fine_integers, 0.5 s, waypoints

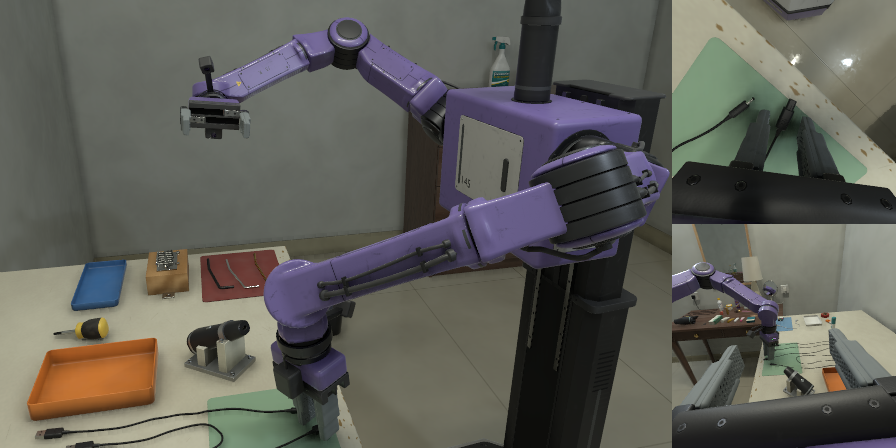R 577 -179 1159, 10 99 -7, 99 -9 11, 94. L 525 256 844, -13 -6 -99, -44 90 0, 32. Camera 708 875 1386, -30 -88 -37, -95 32 0
57689,-17862,115944,-12836,-12968,-13191,9400,52461,25648,84420,6710,-29270,432,3214

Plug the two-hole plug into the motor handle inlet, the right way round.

57673,-17854,115960,-12830,-12976,-13190,9400,52532,25688,82878,6740,-29249,420,3214
